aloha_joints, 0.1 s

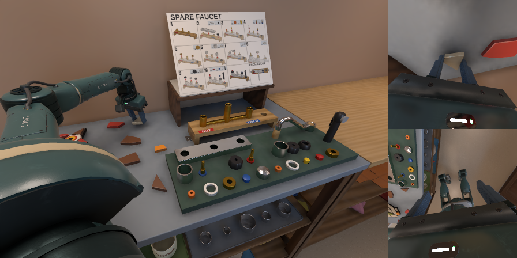R joints 145 20 -104 90 -39 97 -113, 350 -46 352, 0 0 -100, 0 -100 0, 110. L joints 70 86 -75 60 -88 72 -1, 396 706 27, 21 9 -97, -42 91 -1, 39. Torso joints 339. Base. Head 45 34. Camera 92 63 435, 58 58 -57, 71 -71 0
[1.220, 1.496, -1.303, 1.043, -1.537, 1.253, -0.023, 0.35, 2.535, 0.341, -1.816, 1.574, -0.673, 1.697, -1.966, 1.00, 0.339, 0.000, 0.000, 0.000, 0.785, 0.602]

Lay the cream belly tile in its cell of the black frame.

[1.249, 1.544, -1.274, 1.099, -1.561, 1.331, 0.112, 0.31, 2.536, 0.341, -1.815, 1.575, -0.673, 1.697, -1.965, 1.00, 0.339, 0.000, 0.000, 0.000, 0.785, 0.601]
